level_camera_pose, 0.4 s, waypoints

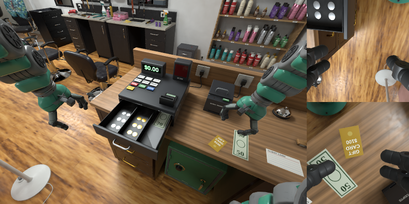R 326 453 356, -22 97 7, -50 -17 85, 57, tips 0 -38 136, 12 37 137, -12 37 137. L -302 390 350, 8 98 19, -40 21 -89, 79, tips 0 49 146, 12 -48 147, -12 -47 147. Camera 1498, 0 67 74, 100 0 0
R581613339478597507450483585057t500500500i500500500m500500500 L424597338508598519460521411079t500500500i500500500m500500500

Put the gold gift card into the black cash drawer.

R579641340500600500438500578058 L424597338509598519460521411079i500501500
